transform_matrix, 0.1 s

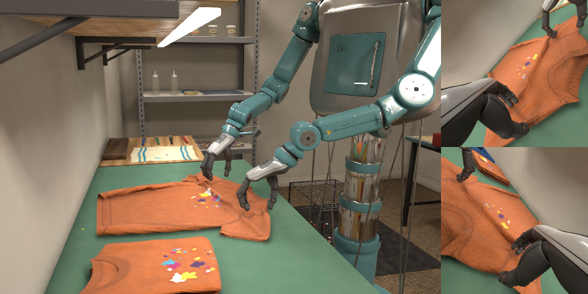R 476 -227 35, 2 0 -100, 100 4 2, 51, tips 16 14 125, 21 81 125, 4 79 125. L 527 44 34, 1 -1 -100, -84 54 -2, 46, tips 15 -17 124, 21 -78 125, 4 -79 125. Base. Camera 1118 724 414, -55 -80 -24, -83 56 0
right matrix: -0.044 0.999 0.017 0.476 0.999 0.044 0.003 -0.227 0.003 0.017 -1.000 0.035; gripper: 0.051; thumb: 0.016 0.014 0.125; index: 0.021 0.081 0.125; middle: 0.004 0.079 0.125
left matrix: -0.543 -0.839 0.013 0.527 -0.839 0.543 -0.012 0.044 0.003 -0.017 -1.000 0.034; gripper: 0.046; thumb: 0.015 -0.017 0.124; index: 0.021 -0.078 0.125; middle: 0.004 -0.079 0.125
base: 0.000 0.000 0.000

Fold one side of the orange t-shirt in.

right matrix: -0.061 0.998 0.017 0.472 0.998 0.061 0.004 -0.226 0.003 0.017 -1.000 0.034; gripper: 0.050; thumb: 0.016 0.013 0.125; index: 0.021 0.080 0.125; middle: 0.004 0.077 0.125
left matrix: -0.546 -0.838 0.013 0.525 -0.838 0.546 -0.012 0.045 0.003 -0.017 -1.000 0.034; gripper: 0.045; index: 0.021 -0.077 0.125; middle: 0.004 -0.077 0.125
